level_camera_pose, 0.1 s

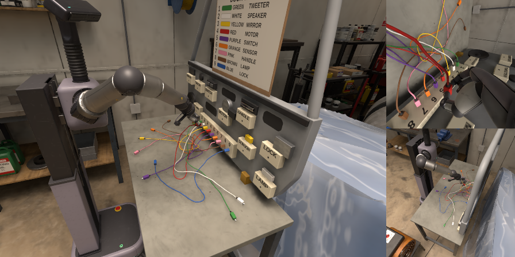R 47 469 903, 70 71 2, -27 25 93, 3, tips 15 27 91, 16 49 92, 6 37 53, -9 36 47. Base. Camera 673, 1 48 88, 100 -3 0
R512617476570571502473525593003t500500500i500500500m500500500r500500500 B500500500

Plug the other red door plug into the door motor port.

R520611473573568499467536587000t503521487i505479483
